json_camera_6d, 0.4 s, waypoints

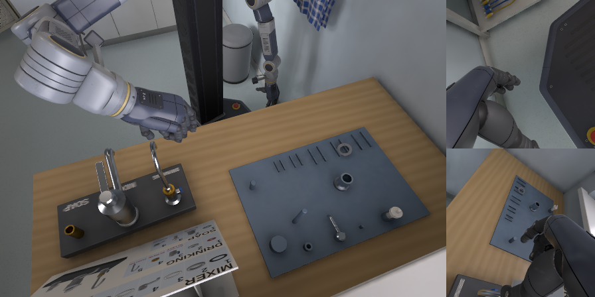R -106 -36 524, 0 48 88, 98 -18 9, 49, tips 15 3 123, 15 90 125, 6 44 75, -10 40 66, -21 39 59. L 217 -274 1394, -27 9 96, -50 -87 -6, 96, tips 15 12 123, 21 -106 124, 4 -106 125, -13 -107 122, -28 -104 102. Base. Camera 1505, 0 -50 -86
{"right": {"position": [-0.106, -0.036, 0.524], "rotation": [-0.200, -0.861, 0.467, 0.980, -0.177, 0.093], "gripper": 0.049, "thumb": [0.015, 0.003, 0.123], "index": [0.015, 0.090, 0.125], "middle": [0.006, 0.044, 0.075], "ring": [-0.010, 0.040, 0.066], "little": [-0.021, 0.039, 0.059]}, "left": {"position": [0.217, -0.274, 1.394], "rotation": [-0.824, 0.493, -0.280, -0.498, -0.865, -0.058], "gripper": 0.096, "thumb": [0.015, 0.012, 0.123], "index": [0.021, -0.106, 0.124], "middle": [0.004, -0.106, 0.125], "ring": [-0.013, -0.107, 0.122], "little": [-0.028, -0.104, 0.102]}, "base": [0.000, 0.000, 0.000]}

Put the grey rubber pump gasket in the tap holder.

{"right": {"position": [-0.006, -0.070, 0.582], "rotation": [0.171, -0.897, 0.408, 0.985, 0.139, -0.106], "gripper": 0.037, "thumb": [0.015, 0.012, 0.112], "index": [0.015, 0.081, 0.112], "middle": [0.007, 0.043, 0.074], "ring": [-0.010, 0.041, 0.066], "little": [-0.021, 0.039, 0.059]}, "left": {"position": [0.217, -0.274, 1.394], "rotation": [-0.824, 0.493, -0.281, -0.498, -0.865, -0.059], "gripper": 0.096, "thumb": [0.015, 0.012, 0.123], "index": [0.021, -0.106, 0.124], "middle": [0.004, -0.106, 0.125], "ring": [-0.013, -0.107, 0.122], "little": [-0.028, -0.104, 0.102]}, "base": [0.000, 0.000, 0.000]}
